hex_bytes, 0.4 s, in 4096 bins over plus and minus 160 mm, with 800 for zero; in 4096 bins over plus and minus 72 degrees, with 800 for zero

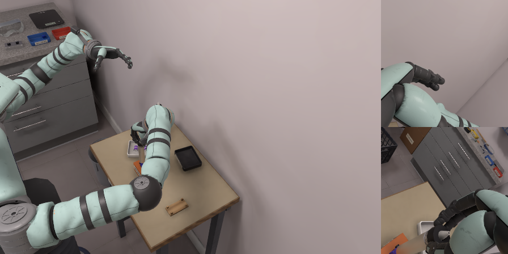R -141 898 832, 0 100 0, -74 0 67, 20, tips 12 22 104, 20 54 105, 5 56 105. L -211 589 865, 26 4 -96, -97 3 -26, 81, tips 13 10 103, 18 -89 104, 3 -89 105. Base. Camera 1905, 3 70 72, 100 -5 0

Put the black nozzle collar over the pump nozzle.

7E67FD7FE800800800EED800800800800800800800800800800800800800800800000800800800800800800800800800800800800
